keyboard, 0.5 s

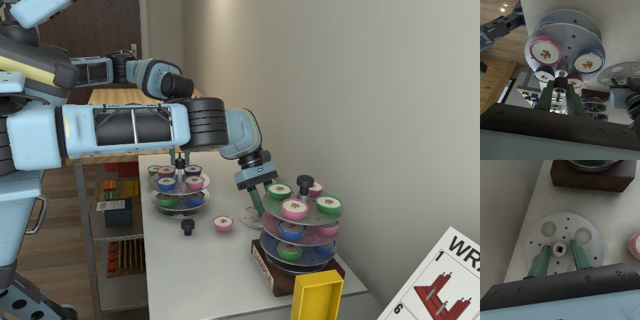R 100 486 863, 38 82 -43, -75 0 -66, 40. L -141 368 896, 11 82 -57, 98 1 20, 25. Camera 507, 2 37 93, 100 -5 0

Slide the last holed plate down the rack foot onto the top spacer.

R> d1 L> f13 x25
